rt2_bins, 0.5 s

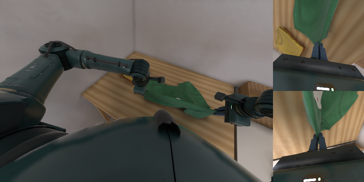R 374 -313 871, 33 -3 -94, 94 -8 33, 6. L 423 61 869, 35 -4 -94, -93 8 -35, 3. Base. Head 14 53. Camera 102 18 1277, 59 15 -79, 25 -97 0

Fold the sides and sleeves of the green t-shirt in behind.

0 113 129 116 130 138 128 239 114 129 115 129 140 128 255 128 128 128 128 128
